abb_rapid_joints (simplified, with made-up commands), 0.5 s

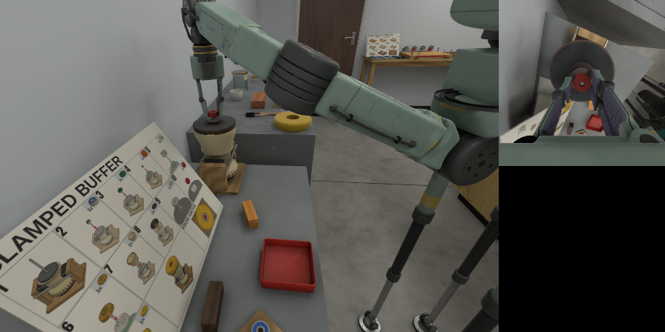R joints -11 115 84 66 69 105 16, 756 -248 247, 0 0 -100, -97 -26 0, 30. Torso joints 612. Camera 620 438 470, 4 -85 -52, -100 -3 -4
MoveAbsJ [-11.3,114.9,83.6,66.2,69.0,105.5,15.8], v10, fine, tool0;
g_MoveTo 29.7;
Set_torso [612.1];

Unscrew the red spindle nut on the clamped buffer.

MoveAbsJ [-11.3,118.3,88.8,66.0,64.4,102.4,-43.5], v50, fine, tool0;
g_MoveTo 0.0;
